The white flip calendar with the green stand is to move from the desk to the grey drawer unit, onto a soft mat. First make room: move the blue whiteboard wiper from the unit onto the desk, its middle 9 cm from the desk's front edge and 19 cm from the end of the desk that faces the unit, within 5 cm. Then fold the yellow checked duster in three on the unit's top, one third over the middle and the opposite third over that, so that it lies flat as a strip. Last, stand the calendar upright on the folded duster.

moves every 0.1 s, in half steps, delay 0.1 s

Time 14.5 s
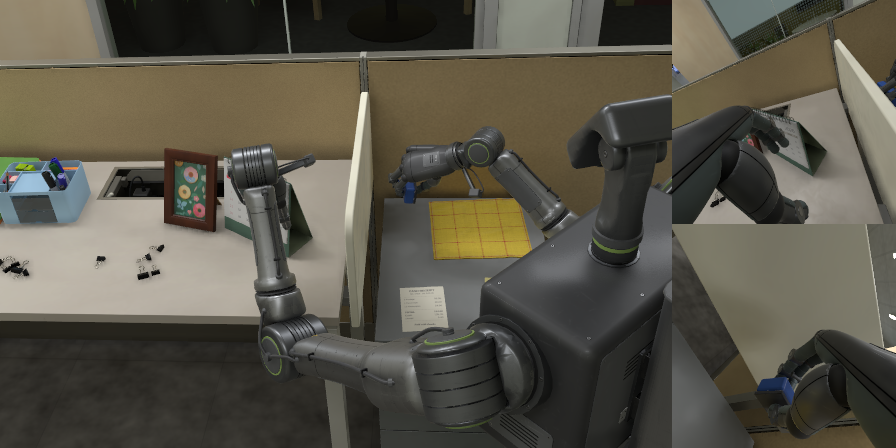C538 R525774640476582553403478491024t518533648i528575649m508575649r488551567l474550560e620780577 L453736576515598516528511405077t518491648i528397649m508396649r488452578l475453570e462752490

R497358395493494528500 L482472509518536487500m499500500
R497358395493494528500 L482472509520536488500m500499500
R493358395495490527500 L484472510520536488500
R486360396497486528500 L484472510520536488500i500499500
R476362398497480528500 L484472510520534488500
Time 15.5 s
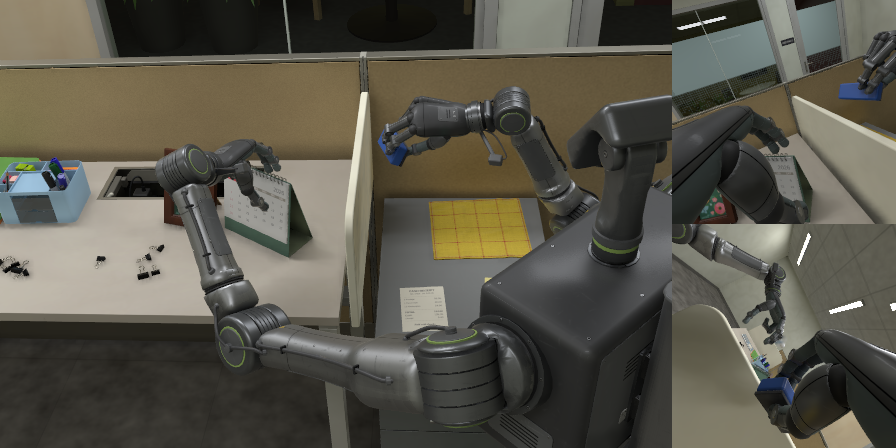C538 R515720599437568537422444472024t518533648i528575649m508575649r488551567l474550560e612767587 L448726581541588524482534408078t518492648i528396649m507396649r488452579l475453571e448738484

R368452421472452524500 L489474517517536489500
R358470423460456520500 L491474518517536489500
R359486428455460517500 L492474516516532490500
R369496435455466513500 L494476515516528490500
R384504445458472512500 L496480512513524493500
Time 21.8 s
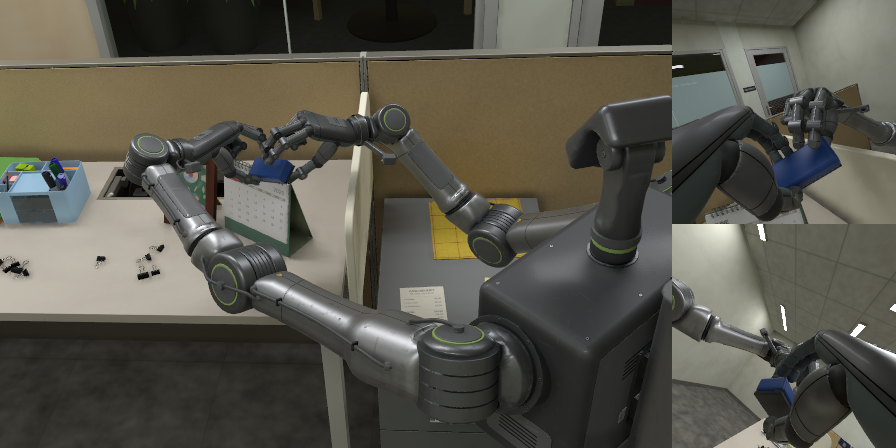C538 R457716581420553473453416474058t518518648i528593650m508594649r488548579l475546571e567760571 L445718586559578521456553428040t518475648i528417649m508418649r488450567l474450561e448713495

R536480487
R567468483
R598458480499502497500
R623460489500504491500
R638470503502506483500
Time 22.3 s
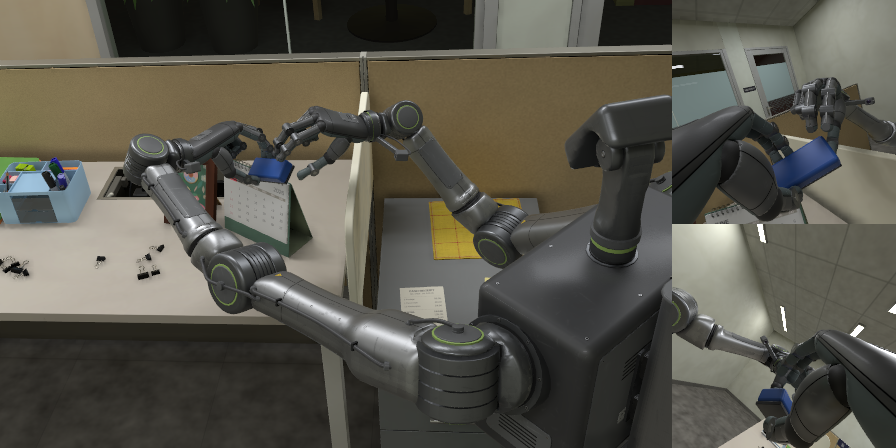C538 R465712579420553473452416475058t518518648i528593650m508594649r488548579l475546571e572762572 L445718586559578521456553428040t518475648i528417649m508418649r488450567l474450561e448713495

R645486520502510474500 L501510494497498505500
R645498532502512470500 L493532487492496512500
R643510542503514463500 L483558480486492522500
R639520549503514459500 L476584472480488530500
R634532555503516454500 L470602467476484537500
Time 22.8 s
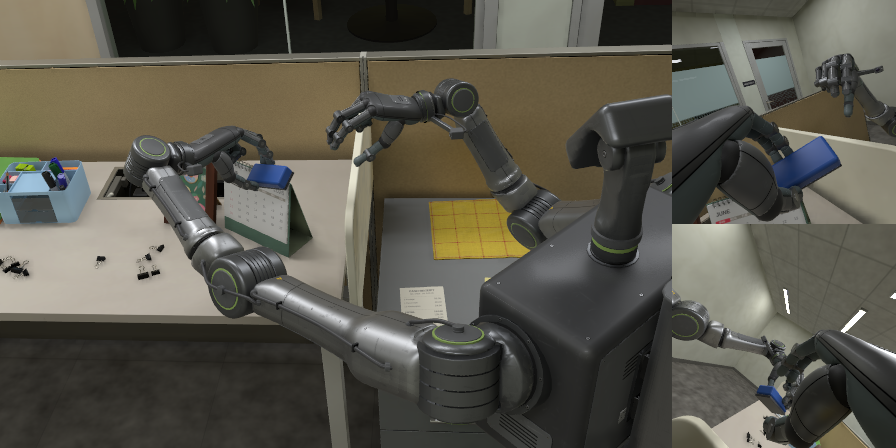C538 R493710584428566480438425477058t518518648i528593650m508594649r488548579l475547571e593761586 L444722585555581519455548425040t518475648i528417649m508418649r488450567l474450561e447716493

R626544560503520450500 L466612465475484541500
R617552560503520445500 L465618464474484543500
R608556562503522445500 L465622467475484544500
R592554556503520450500 L469626468477484540500
R575546547504516457500 L473628473480486535500
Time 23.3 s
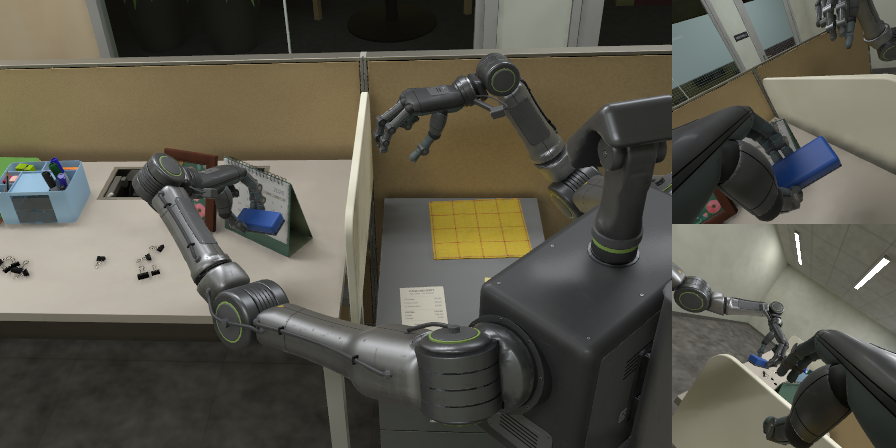C538 R519720596452587490414451486058t518518648i528593650m508594649r488548579l475546571e615752598 L436746578529595508454521414040t518475648i528417649m508418649r488450567l474450561e448731488

R553532532504512471500 L481628479483490529500
R531518518503506481500 L488622487486492522500
L496606491490494515500
L500584496495496511500
L500558496496498507500
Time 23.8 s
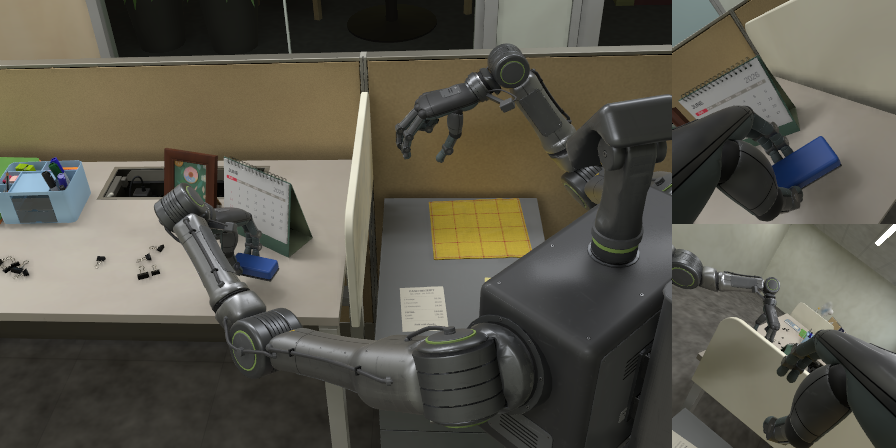C538 R530727604470595495405469492058t518518648i528593650m508594649r488548579l475547571e621749600 L431771574510599497459502409040t518475648i528417649m508418649r488450567l474450561e453745486

L501532498
hold
hold
hold
hold
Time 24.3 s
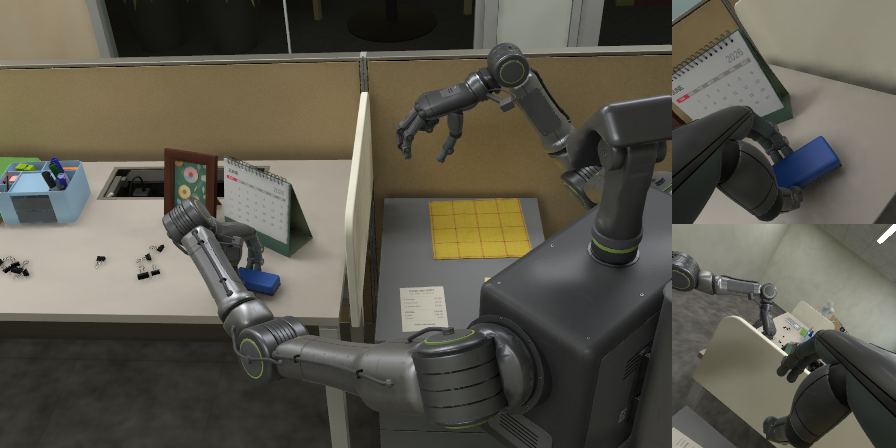C538 R530727604470595495405470492058t518518648i528593650m508594649r488548579l475547571e621749600 L431779574507600496460499409040t518475648i528417649m508418649r488450567l474450561e455748486

hold
hold
R497498496 L497496496
L496496498
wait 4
L502502496t502489499i499506499r500499499
L502506496
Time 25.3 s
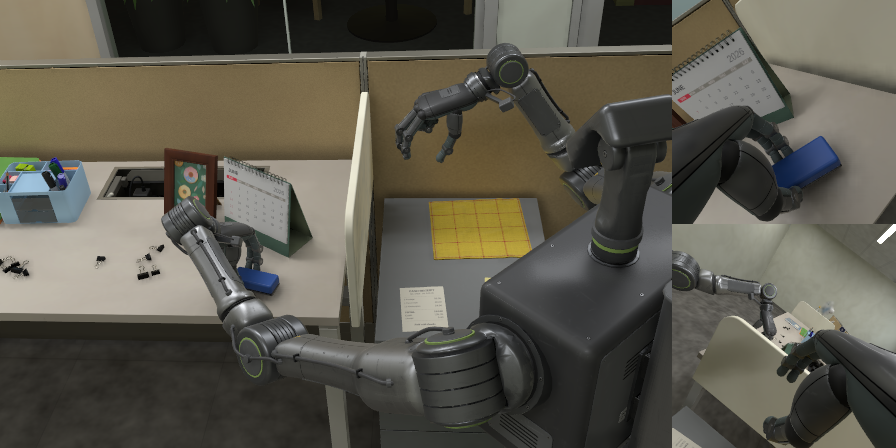C538 R530727604470595495405470492058t518518648i528593650m508594649r488548579l475547571e621749600 L430779574507600496460499409040t518475648i528417649m508418649r488450567l474450561e455748486

L502510496
L501510498
L501510498
L501510498
L501498498
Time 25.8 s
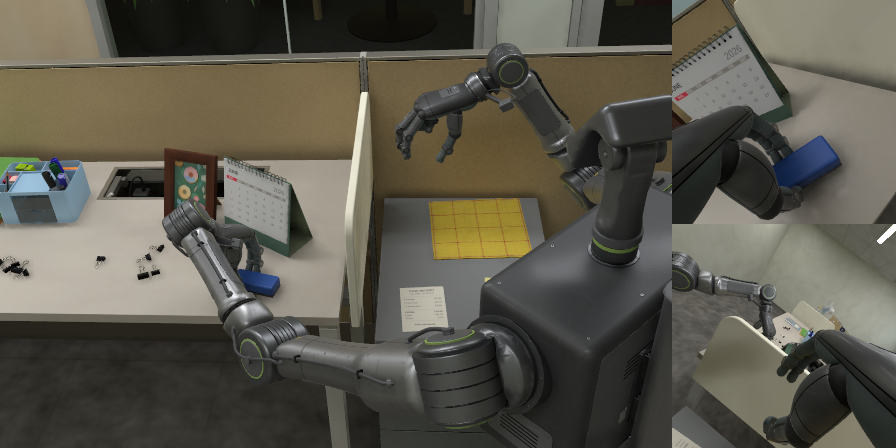C538 R530727603470595495405470492058t518518648i528593650m508594649r488548579l475547571e621749600 L430780574507600496460499409040t519475648i528417649m508418649r488449567l474450561e455748486

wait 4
Lt500488497i499506498m500504499
hold
Rt500498501i499504501m499497499
Rt500490502i497513502m498480489
Rt500480501i494521501m498465470
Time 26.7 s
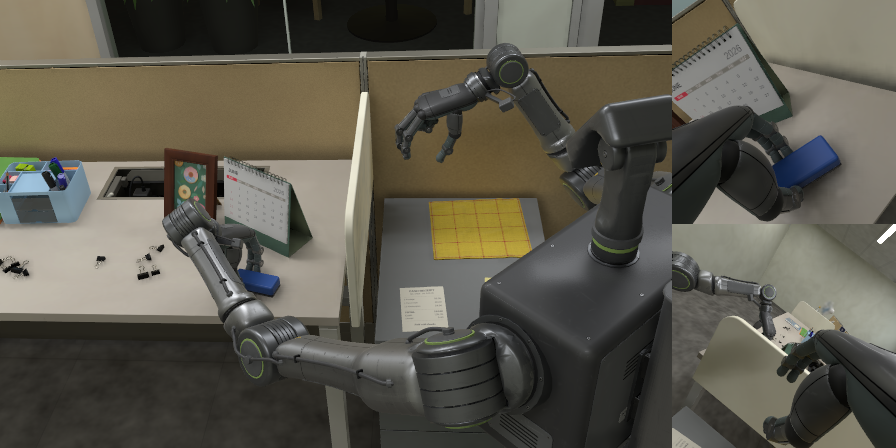C538 R530727604470595495405470492059t518517648i528594650m508593649r488548579l475547571e621749600 L430781574507600496460499409040t519475648i528417649m508418649r488449567l474450561e455748486

Rt501478499i492525497m500463451
Rt500479497i493517496m503478456
Ri495510497m502493471
Rm500499488
Rm500500494
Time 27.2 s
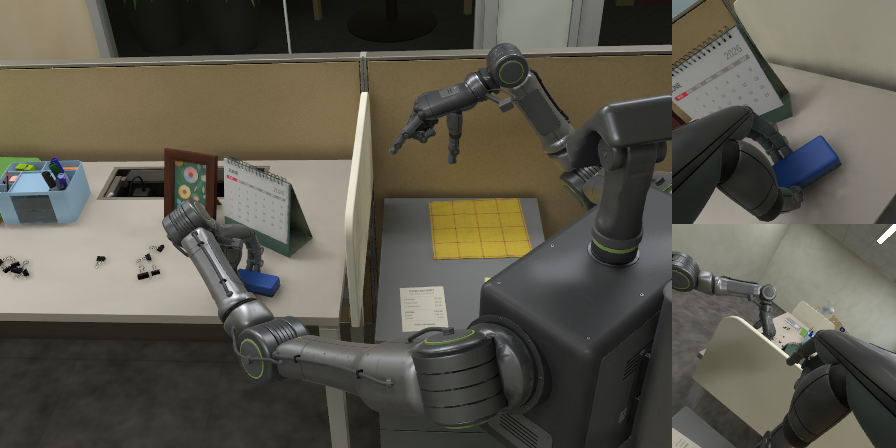C538 R530727604470595495405470492081t518489647i519623648m507551594r488548579l475546571e621749600 L430780574507600496460499409040t519475648i528417649m508418649r488449567l474450561e455748486

hold
Rt500505501i500498500 Lt500490498i500505499
R507512504501500498500t500509501i500495501 Lt500496500i500502500m500502500
R519530512500502496500t500511501i500493501 Lt500501500i500499500m500499500
R528548521501504494500t500511500i500491501
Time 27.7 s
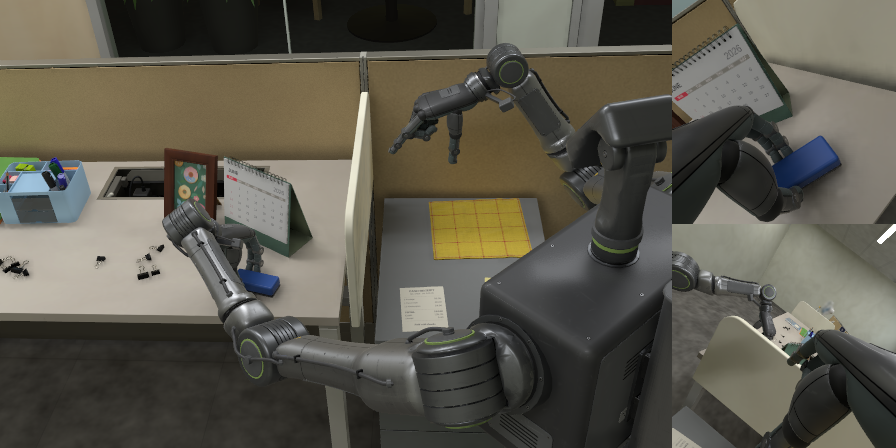C538 R530727604470595495405470492078t518491648i518622648m507552588r488548579l475547571e621749600 L430780574507600496460499409040t519475648i528417649m508418649r488449567l474450561e455748486

R536560527500504491500t500511500i500490501 L500496496i500499500m500499500
R539568529500504491500t500511500i500490500 Lt500501500i500499500m500499500
R543574531501504489500t500510499i500489500 Lt500502500i500498500m500497500
R543576534501504489500t500510493i500489498 L501496498t500506500i500493500m500493500r500501502l500501502
R543578534501504489500t500512485i500489492 L501494498t499508500i500490500m500489500r500502505l501502504
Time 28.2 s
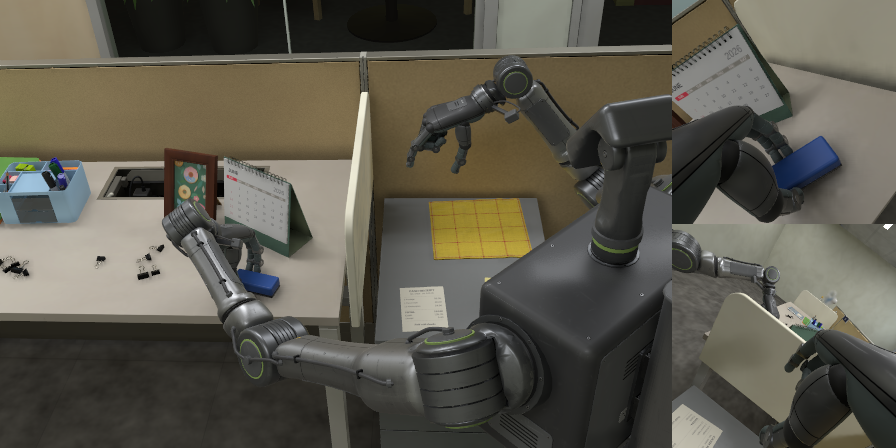C538 R537740609476597496403475494053t518509648i518606649m507551588r488548579l475546571e629754598 L430780574507600496460499409044t519478648i528415649m508416649r488449567l474450561e455748486

R545578534503504490500t501510482i500490486 L501476498t499509500i500489500m500489500r500504506l501503505
R543578534503504490500t501505488i501491483 L501454498t499505500r500502507l501502506
R543578534501506489500t501505493i501491488 L499426493t500502500r500500505l500500504
R543578534501506489500t501507498i502491495 L497408483r500499504l500500504
R543578534501504489500t501507499i501490499 L492406462r500500503
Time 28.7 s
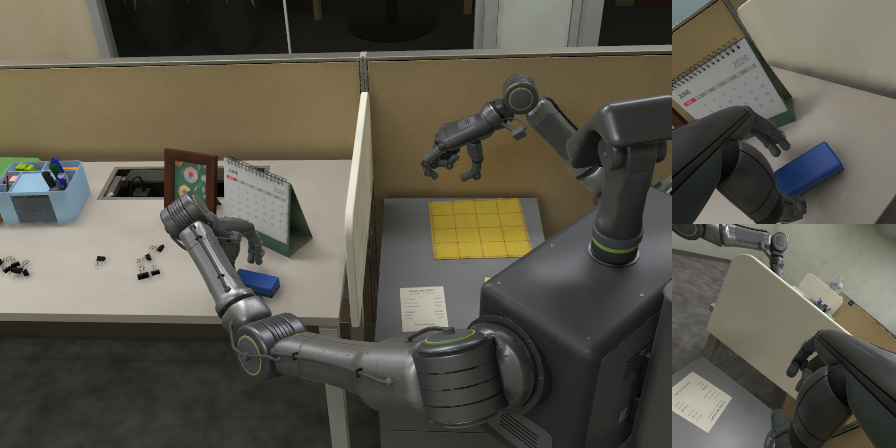C538 R546756617482598498402482497030t519522629i519589631m507551588r488548579l475547571e639760593 L430774574507600496460499409066t518487648i528403649m508403649r488452575l474453568e454746486

R543578534503504490500t501508500i501495500 L485412441
R543578534503504490500t500499501i500499499 L480430420r500501502l501500501
R542580533501504489500t500499499i501496499m500500498r500500499l500500498 L477446405r500500501l501500501
R540580532501504489500i500498500m500501500r499500500l500500499 L474458397
R540582532503504490500t500503499r500500501l500499500 L473464394
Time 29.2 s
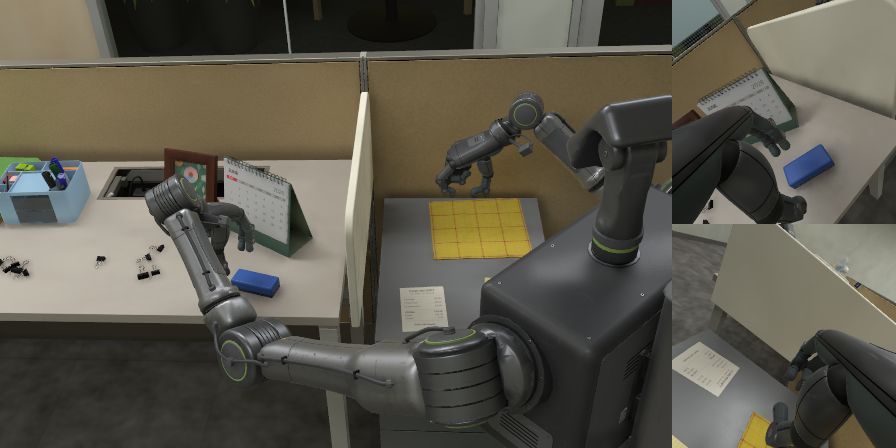C538 R555772625489599499401489500020t520529629i520580629m507551588r488548578l475547571e646765589 L428758563506600496460499408066t518487648i528403649m508403649r488452578l475453570e447744479

R538582531502504492500t500502500i500499500m500500501r500500501l500500501 L475470404
R537584528502504492500t500500501i500501500 L479474418
R534586526502504492500t501502500 L486482444
R532588525i500499499r500500499
R530590524503502495500t500501500i500499500 L498496486
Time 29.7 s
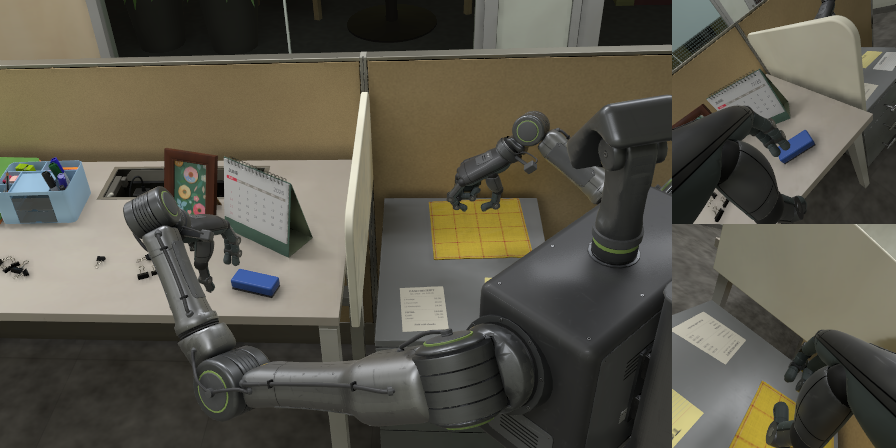C538 R563790631495600499400495502018t520530628i521579630m507552588r488548579l474546571e650769584 L423752545506600496460499408066t518487648i528403649m508403649r488452579l475453571e440746465

R528588524502502496500
R524586519502502496500t500501500
R519580516
R514574512502502496500
R512568508
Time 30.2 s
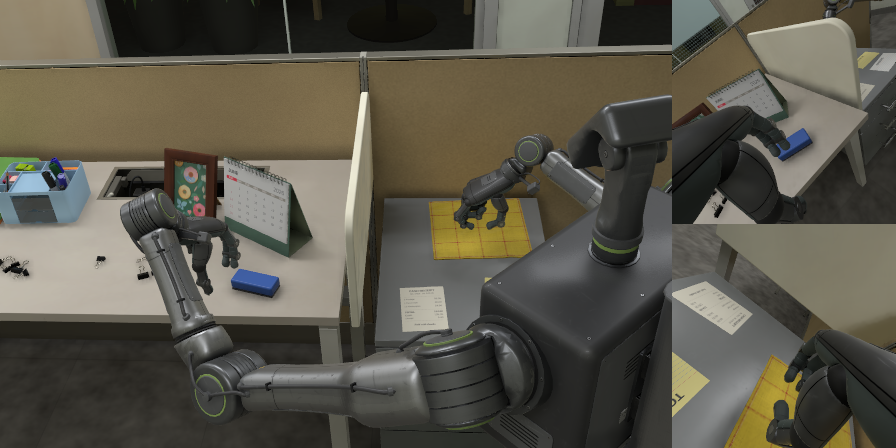C538 R568808636498600500400498503015t520532628i521578630m507552588r488548578l474546571e650774579 L423752543507600496460499409066t518487648i528403649m508403649r488452579l475453571e439745464

R507558504
R504550500
R503540499
R501530498
R501520498
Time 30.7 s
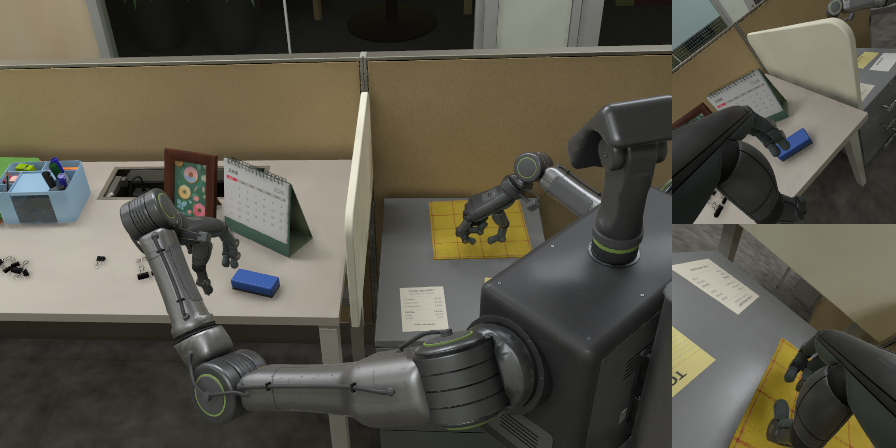C538 R569820637499600500400499504015t521533628i521578630m507552588r488547578l474546571e648778576 L423752544507600496460499409066t518487648i528403649m508403649r488452579l475453571e439745464

hold
hold
hold
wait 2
R500502500
R500506500
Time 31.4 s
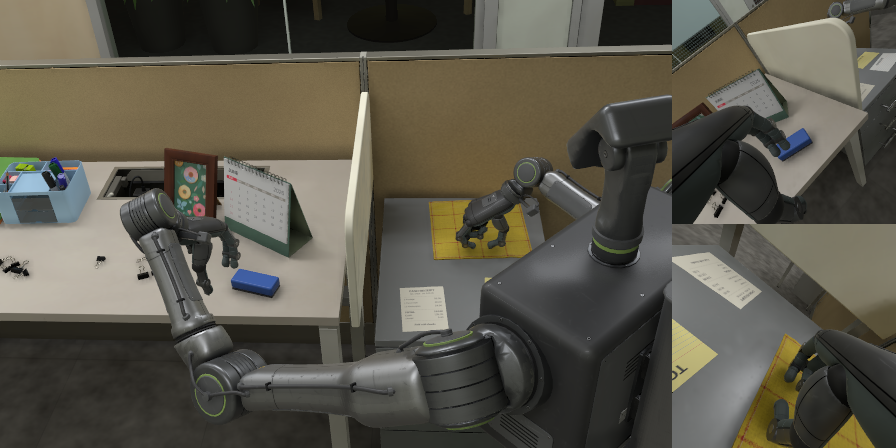C538 R569823637499600500400499504015t521533628i521578630m507552588r488547578l474546571e648779575 L423752544507600496460499409066t518487648i528403649m508403649r488452579l475453571e439745464

R501508498
R501510498
R501510498
R501510498
R501510498
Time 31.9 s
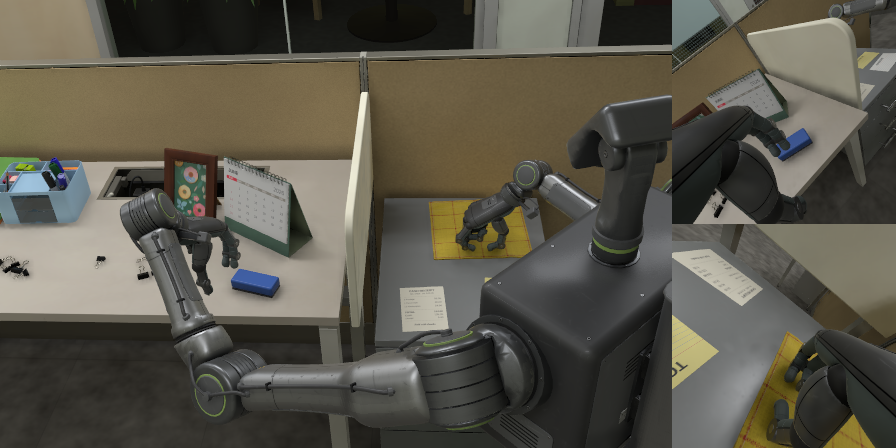C538 R569825638499600500400499504015t521533628i521578630m507552588r488547578l474546571e647780575 L423752544507600496460499409066t518487648i528403649m508403649r488452579l475453571e439745464

R501510498
R501496498i500501500
R501496498
hold
Ri500501501
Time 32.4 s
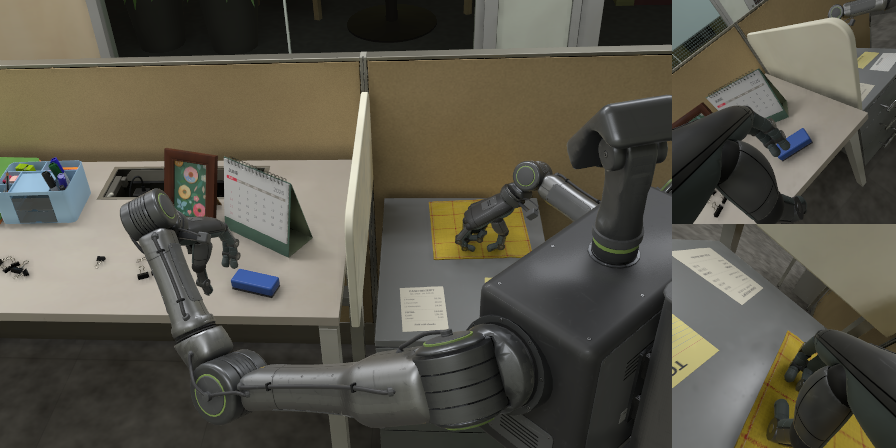C538 R569826638499600500400499504014t521533628i521579629m507552588r488547578l474546571e647780574 L423752544507600496460499409066t518487648i528403649m508403649r488452579l475453571e439745464

hold
Ri499501501
R501498498
R502500496499500506500
R501502494500500509500
R502502487500500509500
R499502479i499500500
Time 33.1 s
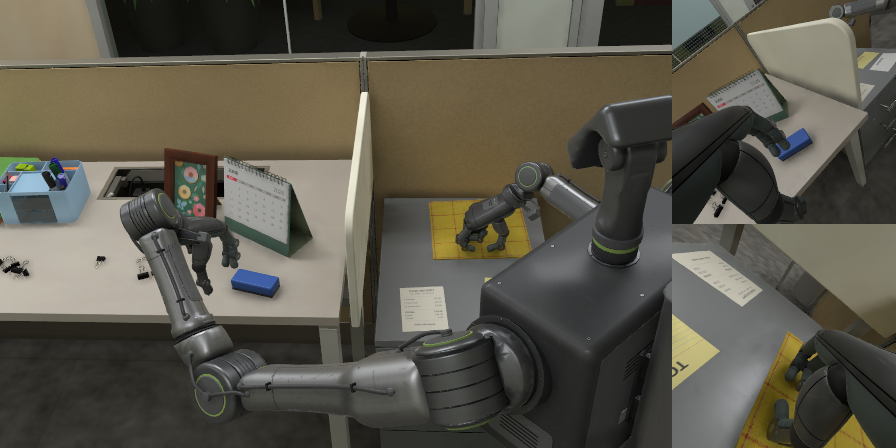C538 R569826637496600500400496504015t520533628i520579630m507552588r488548578l474546571e648780574 L423752544507600496460499409066t518487648i528403649m508403649r488452579l475453571e439745464

R498502470i500499500
R497502462
R499502459t500499501
R500502457
R499502462r500500501
